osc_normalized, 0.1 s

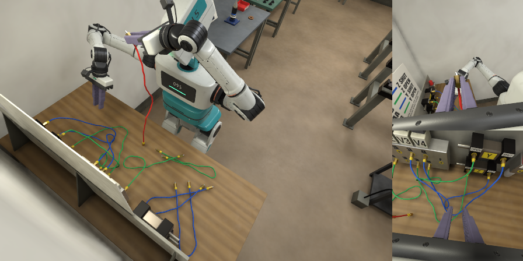R 401 -299 241, 36 -1 -93, 0 -100 1, 26. L 328 -58 672, -3 -91 -41, -100 3 0, 15. Base. Camera 767 444 1095, -51 -26 -82, -56 83 9

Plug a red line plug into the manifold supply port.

[0.000, 0.000, 0.000, 0.000, 0.000, 0.000, 0.60, -0.019, -0.079, -0.030, 0.019, -0.001, -0.016, 1.00, 0.000, 0.000, 0.000]
